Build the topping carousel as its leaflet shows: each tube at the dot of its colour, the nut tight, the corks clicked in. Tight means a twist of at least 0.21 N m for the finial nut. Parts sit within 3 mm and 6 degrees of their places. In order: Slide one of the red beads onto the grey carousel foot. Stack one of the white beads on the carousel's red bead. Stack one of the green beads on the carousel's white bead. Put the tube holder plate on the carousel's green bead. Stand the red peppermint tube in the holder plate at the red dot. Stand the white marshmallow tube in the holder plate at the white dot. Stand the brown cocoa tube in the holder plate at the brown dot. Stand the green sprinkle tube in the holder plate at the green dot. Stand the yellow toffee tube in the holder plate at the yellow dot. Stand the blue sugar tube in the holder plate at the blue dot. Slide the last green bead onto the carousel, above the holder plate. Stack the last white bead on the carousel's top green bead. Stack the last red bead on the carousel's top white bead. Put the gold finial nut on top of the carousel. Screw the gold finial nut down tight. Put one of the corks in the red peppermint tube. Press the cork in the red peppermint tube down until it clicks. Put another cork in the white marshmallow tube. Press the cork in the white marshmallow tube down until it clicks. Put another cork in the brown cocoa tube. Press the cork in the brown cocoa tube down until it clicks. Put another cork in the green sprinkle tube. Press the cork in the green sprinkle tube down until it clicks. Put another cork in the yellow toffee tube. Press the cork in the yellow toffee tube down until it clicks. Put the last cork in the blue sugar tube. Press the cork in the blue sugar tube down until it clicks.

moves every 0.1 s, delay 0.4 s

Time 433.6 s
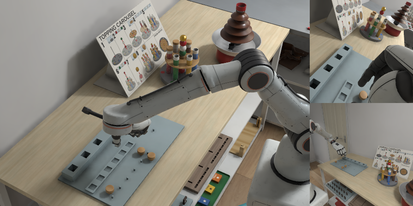C541 R471784526480597515547496588022t521536676i522598679m509562605r486557593l470556584e568693504

R488522458499505503500
R491522469499504503500
R495519482
R499511493
R500503498
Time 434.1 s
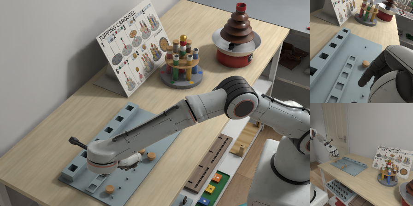C541 R463795500477595519557498582022t521536676i522598679m509562605r486557593l470556584e557710492

hold
hold
hold
hold
R502499501
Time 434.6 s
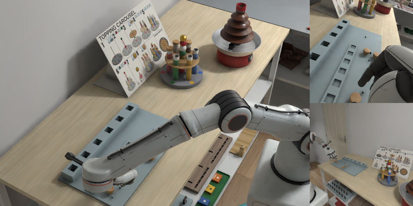C541 R461800495475595518558499581022t521536676i522598679m509562605r486557593l470556584e555714489

R502499502
hold
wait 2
R504507503
R506515505
R505519505
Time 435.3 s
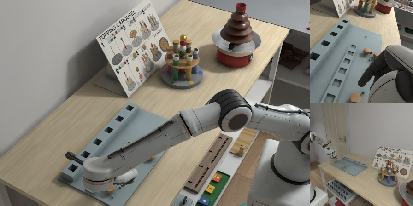C541 R461800496475595518558500581022t521536676i522598679m509562605r486557593l470556584e555714489

R504517503
R503515502
R502512501
R502507500
hold
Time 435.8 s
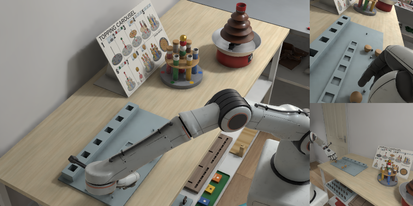C541 R462808497475595518558500581022t521536676i522598679m509562605r486557593l470556584e554714490

hold
hold
R501499501t500502500i499496499
Rt500507500i500494499
Rt500510501i500495500
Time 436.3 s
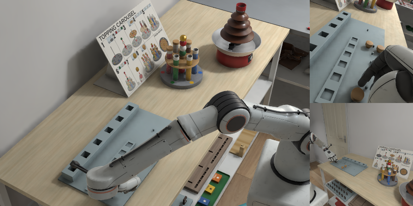C541 R463812497475595518558500581022t521536676i522598679m509562605r486557593l470556584e554715489

Rt500504500i500496500
Rt500504500i500496500
Rt500502499i500498499
Rt501506499i501495499m500500498r500500498l501500498
Rt501508498i501493498m500499495r500500496l501501496
R501497500m500500495r500500496
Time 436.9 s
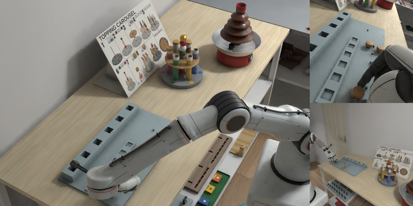C541 R463812498475595518558500581012t521544677i522592678m509561605r486557593l470556584e554715489

R501490500i500492498m500500495r500500496l501501496
R501482501m500500495r500500496l501501497
R503481506500501500500m500500496r500501496l500501497
R506485514m500500496r500501496l500500497
R511486527500502499500m500500496r499501496l500501497
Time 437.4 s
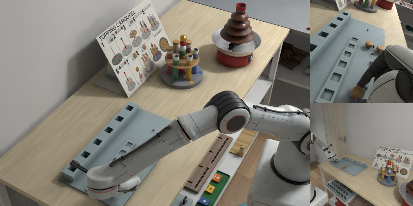C541 R463811497475595518558500581010t522545677i522591678m509561600r486557589l470556580e554715490

R516486539500504499500m500500496r499501496l500501497
R519486546499505499500m500501497l500501497
R520487548500504499500m500501497r500502498l500501498
R521488550500504499500
R521489549500505499500t500507498i501493498m499502499r500502498
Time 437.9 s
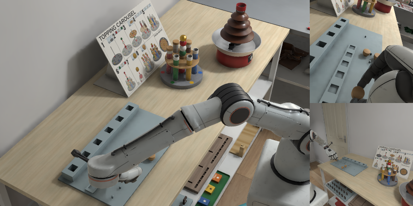C541 R466803506476595519560499580010t522545677i521591678m510562593r486558583l470558575e558706495

R522489550500505499500
R522489551501504499500
R521489550501504499500
R521489549500505499500
R522489550500505499500
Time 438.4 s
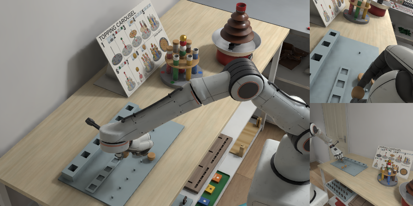C541 R477797532478596519566500575011t521545676i521591678m509564589r486560580l469559573e566694508

R522489550501504500500
R521489549501504500500
R521489550501505500500
R521490549501505500500
R522490550501504500500
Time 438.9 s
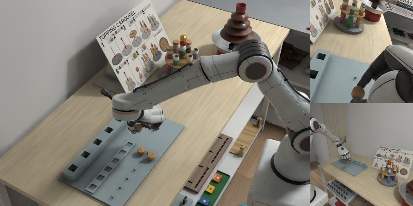C541 R488791559481596519571500570012t521545676i521591678m509564589r486561579l469559572e575687518

R522489549501504499500
R522489550502504500500
R521489549502504500500
R522489548501505500500
R521489548501505500500
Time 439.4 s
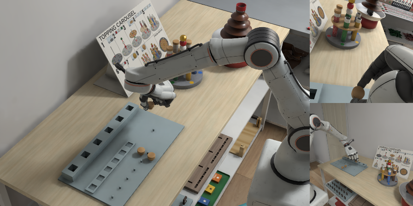C541 R500786587482596521577501564012t521545676i521591678m509564589r486561579l469559572e581684527

R521489548502504500500
R521488549502504500500
R522488550501504500500
R521488548501504501500
R521488548502504501500
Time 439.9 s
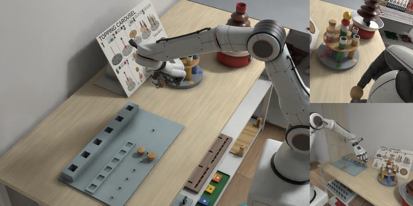C541 R511781613483596523581500558011t521545676i522591678m509564589r486561579l469559572e585684536

R520489546502504500500
R518491541502504500500
R514495529502503500500
R509499518
R503500508
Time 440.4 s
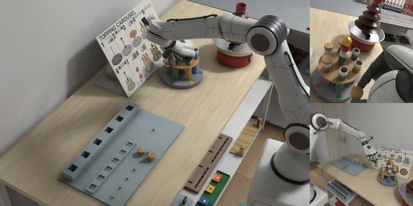C541 R523775640484596525585501552011t521545676i522591678m509564589r486561579l469559572e587686546

R501500501
hold
hold
hold
hold
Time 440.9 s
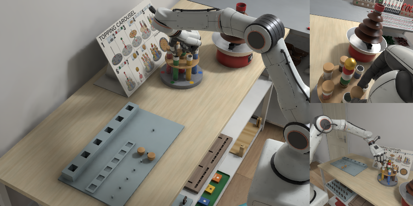C541 R528773652485595526587500549011t521545676i522591678m509564589r486561579l469559572e586688550

hold
R500500498
hold
hold
hold
R497502505t501510498i502490498r499501500
